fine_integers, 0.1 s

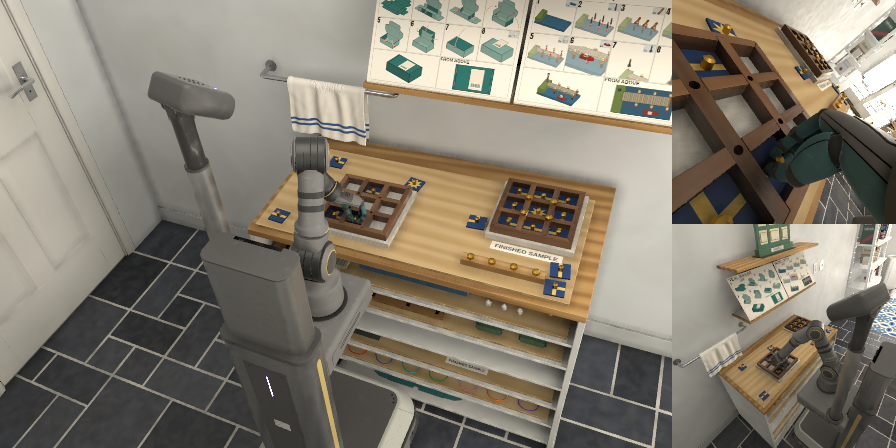R 392 45 48, 3 -3 -100, 26 -96 3, 6, tips 12 29 105, 18 47 106, 3 48 105. Base. Camera -837 -626 1341, 63 38 -68, 43 -90 -11
39225,4538,4833,30848,4149,406,596,1228,2895,10472,1768,4704,10604,325,4797,10493,0,0,0

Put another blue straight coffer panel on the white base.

39216,4513,4807,30868,4143,392,397,1228,2994,10472,1768,4804,10604,334,4767,10467,-5,-16,-1
